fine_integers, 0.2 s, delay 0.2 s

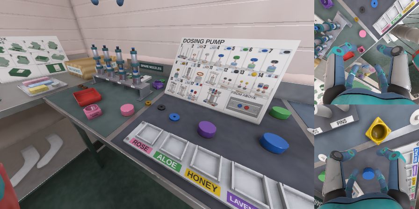R 457 -263 95, 1 0 -100, -39 92 0, 62, tips 0 -38 123, 38 0 123, 0 38 123, -38 0 123. L 370 311 353, 0 0 -100, 0 -100 0, 64, tips 0 39 123, 39 0 123, 0 -39 123, -39 0 123. Base. Head 31 34. Camera 152 46 286, 70 43 -57, 52 -85 0
45705,-26329,9475,-6258,30727,43,6233,0,-3806,12312,3766,0,12312,0,3767,12312,-3768,0,12312,36990,31106,35333,31401,6,59,6440,0,3903,12288,3894,0,12311,0,-3877,12312,-3894,0,12312,0,0,0,5457,6018

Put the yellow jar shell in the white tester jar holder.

42095,-29349,9026,-7570,30432,36,6228,0,-3776,12285,3824,0,12349,0,3825,12349,-3827,0,12349,36985,31110,35325,31403,8,54,6496,0,3929,12291,3930,0,12316,0,-3913,12317,-3930,0,12316,-1,0,0,5436,6018
